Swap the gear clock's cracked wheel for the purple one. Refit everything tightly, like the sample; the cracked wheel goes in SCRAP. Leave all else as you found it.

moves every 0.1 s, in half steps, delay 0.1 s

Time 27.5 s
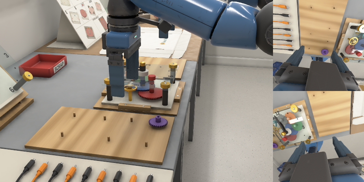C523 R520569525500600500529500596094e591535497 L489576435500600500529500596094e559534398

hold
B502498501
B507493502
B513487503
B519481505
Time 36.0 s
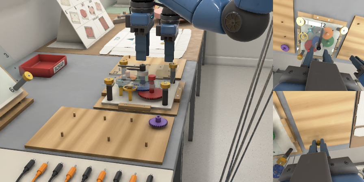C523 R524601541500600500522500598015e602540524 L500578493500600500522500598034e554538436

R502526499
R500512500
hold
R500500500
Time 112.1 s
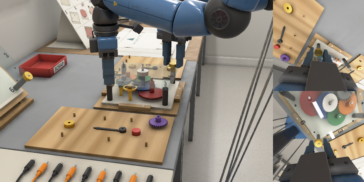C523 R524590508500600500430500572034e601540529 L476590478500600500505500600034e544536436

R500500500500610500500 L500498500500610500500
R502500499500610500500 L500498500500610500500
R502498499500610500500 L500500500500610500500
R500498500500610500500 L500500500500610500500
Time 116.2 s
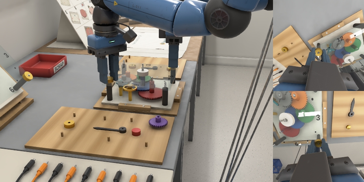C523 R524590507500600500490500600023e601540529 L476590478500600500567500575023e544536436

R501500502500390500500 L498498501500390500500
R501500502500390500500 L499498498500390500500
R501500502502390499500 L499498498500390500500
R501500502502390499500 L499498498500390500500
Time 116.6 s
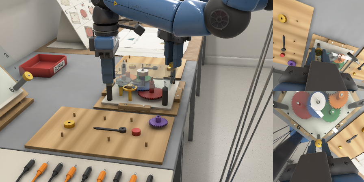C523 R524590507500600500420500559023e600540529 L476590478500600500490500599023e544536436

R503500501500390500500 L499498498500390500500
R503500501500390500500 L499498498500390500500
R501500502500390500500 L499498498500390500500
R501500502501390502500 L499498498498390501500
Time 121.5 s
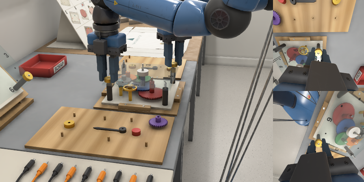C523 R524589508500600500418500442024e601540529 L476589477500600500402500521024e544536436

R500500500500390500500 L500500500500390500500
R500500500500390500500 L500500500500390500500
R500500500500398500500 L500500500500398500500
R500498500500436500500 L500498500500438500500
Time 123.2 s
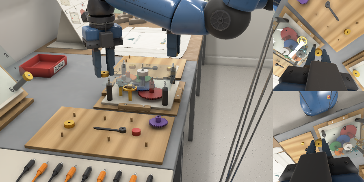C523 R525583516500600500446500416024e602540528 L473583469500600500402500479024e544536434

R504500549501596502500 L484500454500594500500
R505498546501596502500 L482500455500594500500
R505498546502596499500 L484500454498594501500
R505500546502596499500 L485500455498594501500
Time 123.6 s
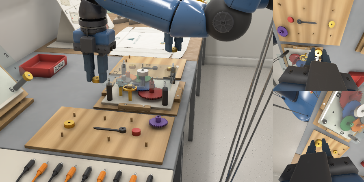C523 R526583526500600500406499465024e604540527 L469583460500600501409500541024e543536431

R503500547500596500500 L485500455500594500500
R503500547500594500500 L482500455500594500500
R506500548502594499500 L482502455500596500500
R506500548502596499500 L484510454498594501500
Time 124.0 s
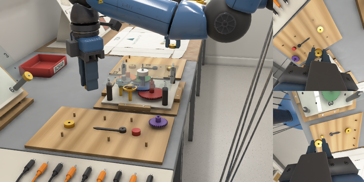C523 R526583536500600500407500536024e604540525 L466583450500600501458499591024e542536429

R503498547500596500500 L485524455498590501500
R503498547500596500500 L488552465500572500500
R505502546502596499500 L491576477500548500500
R505510546502596499500 L496578489498524501500
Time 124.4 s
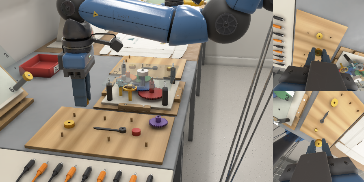C523 R527583548500600500464500593024e602540523 L463594441501600500519499598024e541536426

R505524546500592500500 L499564498
R504552537500574500500 L501544502
R502576527503552501500 L501526502
R501578513503526501500 L501512502
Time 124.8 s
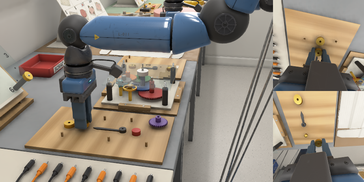C523 R528592556500600500516500599024e600540523 L463605441500600500522500597024e541536427

R501566502 L500502500
R499546498
R499528498500500500518 L500502500500500500518
R500514500
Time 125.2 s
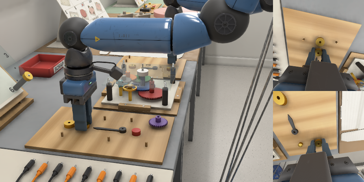C523 R528605557500600500523500597024e600540523 L462605441500600500522500597024e540536427

hold
hold
hold
hold
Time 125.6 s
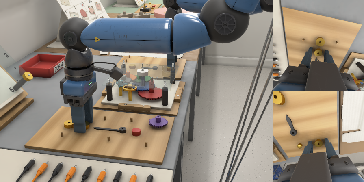C523 R528606557500600500523500597042e600540523 L462606441500600500522500597042e540536427

L502494499
L502476499
L500456500
L498428501
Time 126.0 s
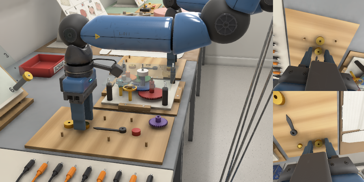C523 R528606557500600500523500597042e600540523 L462601441500600500522500597042e541536426

L502408503500500500508
L512406516
L524416532
L542446554
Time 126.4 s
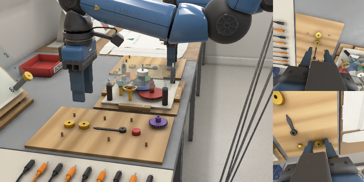C523 R528606557500600500523500597042e600540523 L465581445499600500522500597045e542537427

L556476574
L562492584
L563498586
L561500585
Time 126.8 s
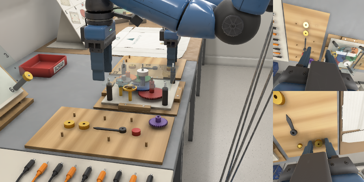C523 R528606557500600500523500597042e600540523 L476578459499600499522501597050e547538429

L562502584
L562502584
L562500584
L557500580
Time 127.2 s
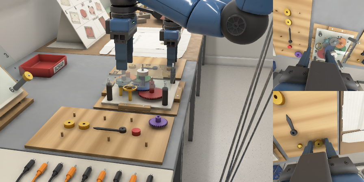C523 R528606557500600500523500597042e600540523 L491578480499600499522501597050e553538433

L551500570
L539500553
L524500537
L510500517
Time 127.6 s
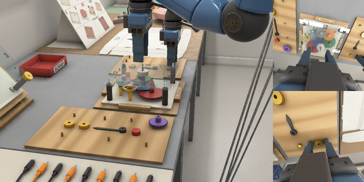C523 R528606557500600500523500597042e600540523 L500578492499600499522501597050e554538436

hold
L502500499
hold
hold
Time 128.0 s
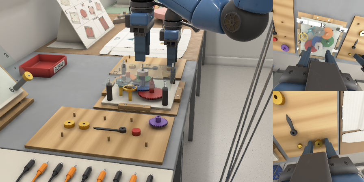C523 R528606557500600500523500597042e600540523 L500578492500600500522500597050e554538436

hold
L500516500
L500532500
L500540500
L500542500
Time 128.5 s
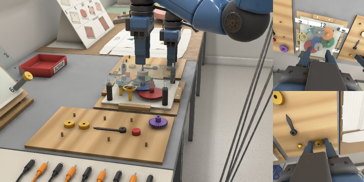C523 R528606557500600500523500597042e600540523 L500582493500600500522500597050e554538436

L502538499
L502530499
L500516500
L500506500
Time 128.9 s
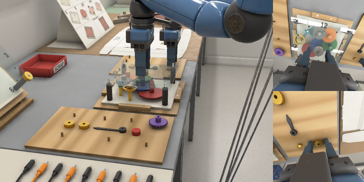C523 R528606557500600500523500597042e600540523 L500590492500600500522500597050e555539435

hold
L500500500502500499460
L500498500502500499460
L500498500500500500460
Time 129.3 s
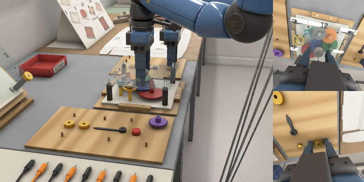C523 R528606557500600500523500597042e600540523 L500591493500600500522500597050e555539435

L502500499500500500460
L502500499500500500466
hold
L500500500
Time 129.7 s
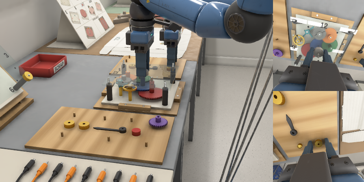C523 R528606557500600500523500597042e600540523 L500590492500600500522500597033e555539435

hold
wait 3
L500496500
L500488500
L500478500
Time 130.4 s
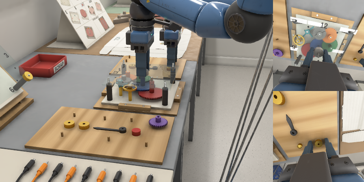C523 R528606557500600500523500597042e600540523 L500589492500600500522500597033e555539435

L500470500
L500464500
L500464500
L500466500
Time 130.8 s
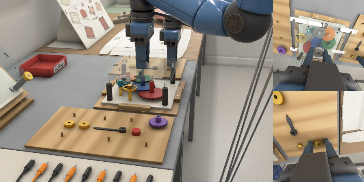C523 R528606557500600500523500597042e600540523 L500583492500600500522500597033e555538435

L500472500
L501484502
hold
L500498500
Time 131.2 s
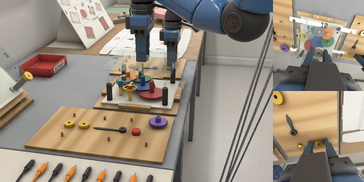C523 R528606557500600500523500597042e600540523 L500579493500600500522500597033e554538436

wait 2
R500476500 L495498480
R500448500 L490498457
R501420497 L486498431
R499402494500500500484 L483500410
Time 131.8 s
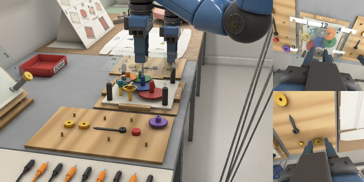C523 R528598557500600500523500597042e600540522 L499579486500600501523499597033e556539432

R486402476 L480500400
R470418455 L480500400
R455452434 L480498400
R443482417 L480500400
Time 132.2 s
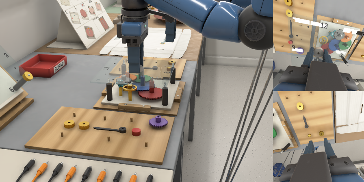C523 R525580552500600501523499597030e598540524 L495579468500600501522499597033e560540426

R438496409 L480500400
R437500407498500501500 L479500399
R437500407 L479498399
R436500405 L479498399
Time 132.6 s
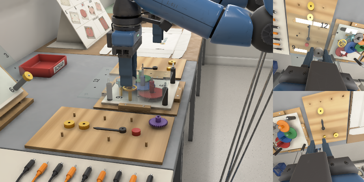C523 R510578530500600501523499597026e586540527 L490579443500600501522499597033e564540422

R436500405 L480498400
R437500407 L480500400
R437500407 L477500400
R440504408 L477498400
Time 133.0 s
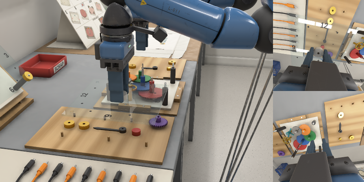C523 R497578510500600501523499597026e571538523 L485579421500600501522499597033e562540421

R447522420 L479498399
R457540437 L480500400
R477544465 L480498409
R493538488 L482496420
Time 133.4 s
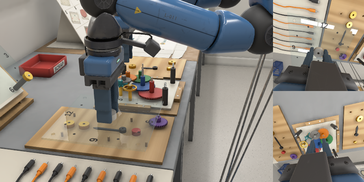C523 R486584495500600501523499597026e562535517 L481579399500600501522499597033e555539418

R502522499 L487496440
L492498460
L497498479
L499498494
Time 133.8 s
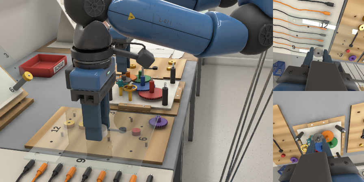C523 R486587494500600500523500597026e562535518 L478579388500600501522499597033e551539415

hold
hold
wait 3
L501496502
hold
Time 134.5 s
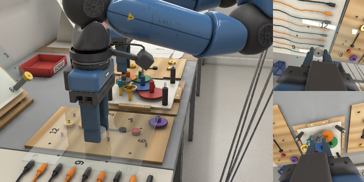C523 R486588494500600500523500597026e562535518 L478579387500600500522500597033e551539415

hold
hold
R500516500
R500530500
R500532500
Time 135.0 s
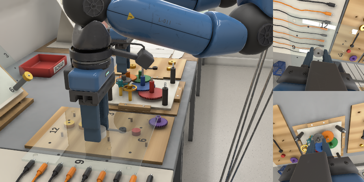C523 R486590494500600500523500597026e562535518 L478579388500600500522500597033e551539415

R500526500
R501516502
hold
hold
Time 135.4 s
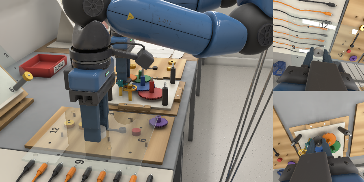C523 R486595494500600500523500597026e563535518 L478579388500600500522500597033e551539415

R500498500500500500474
hold
hold
hold
hold
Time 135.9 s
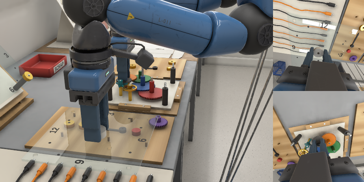C523 R486595494500600500523500597013e562535518 L478579388500600500522500597033e551539415

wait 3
R502494499
R502486499
R500476500
R500470500
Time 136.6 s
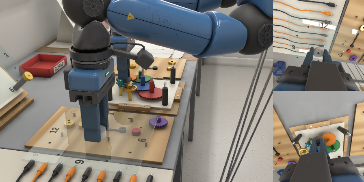C523 R486593494500600500523500597013e563535518 L478579388500600500522500597033e551539415

R500468500
R501472502
R501482502
hold
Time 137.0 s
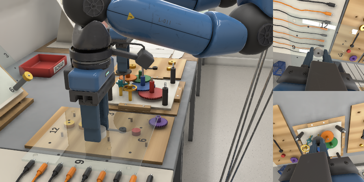C523 R486587494500600500523500597013e562535518 L478579388500600500522500597033e551539415

hold
hold
hold
R498482504
R491468512
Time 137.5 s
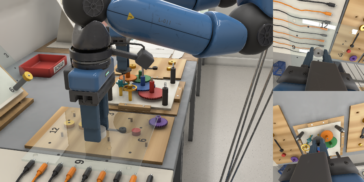C523 R486586494500600500523500597013e562535518 L478579388500600500522500597033e551539415

R471474536500496504500
R449488563501494506500
R438496575502494508500
R437498578502496508500
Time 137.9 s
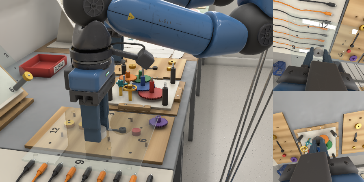C523 R478581504497600500520500598013e556533520 L478579387500600500522500597033e551539415

R438498579502496508500
R437498578502494508500
R439498577501494509500
R439500577502494511500
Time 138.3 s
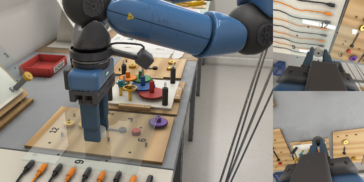C523 R464581521491600501516500599013e547529525 L478579388500600500522500597033e551539415

R438506575502494508500
R439514574501496506500
R448526564501498506500
R458534554
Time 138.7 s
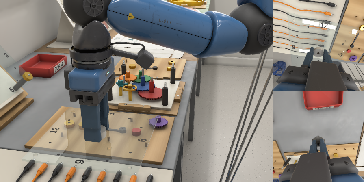C523 R450584537486599501513500599013e537522531 L478579388500600500522500597033e551539415

R471530536
R483522522
R493512509
hold
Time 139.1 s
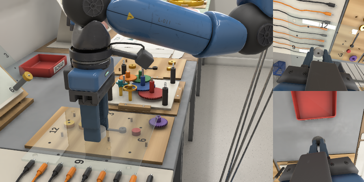C523 R445590545485599502512500599013e531517534 L478579388500600500522500597033e551539415

hold
hold
B504500500
B510500500
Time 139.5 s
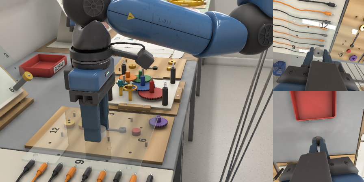C523 R445590545485599502512500599013e532517534 L478579388500600500522500597033e551539415

B516500500
B521500500
B526499500
B529499500
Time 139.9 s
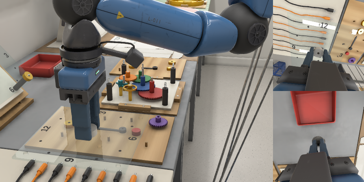C523 R437590546485599502512500599013e522517536 L471579389500600500522500597033e542539417

B530500500
B530500500
B529500500
B526500500
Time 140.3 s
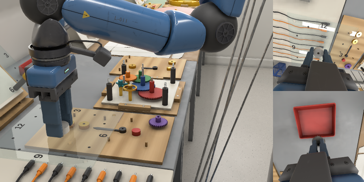C523 R424590550485599502512500599013e510517539 L457579393500600500522500597033e529539420

B521500500
B515500500
B509500500
hold
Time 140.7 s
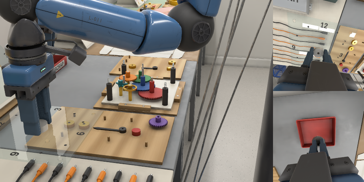C523 R415591551485599502512500599013e503517541 L449579394501600500522500597033e522539422

hold
hold
hold
hold
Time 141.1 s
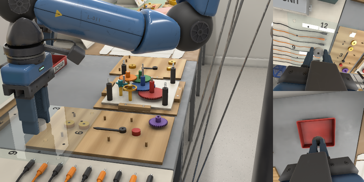C523 R416590551485599502512500599013e503517541 L449579394500600500522500597033e522539422

hold
hold
hold
hold
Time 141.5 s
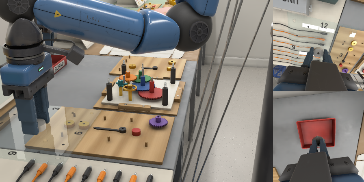C523 R415590552485599502512500599013e503517541 L449579394500600500522500597033e522539422

R500518500500500504500
R496540500501500509500
R493550500501500509500
R493548500501500509500
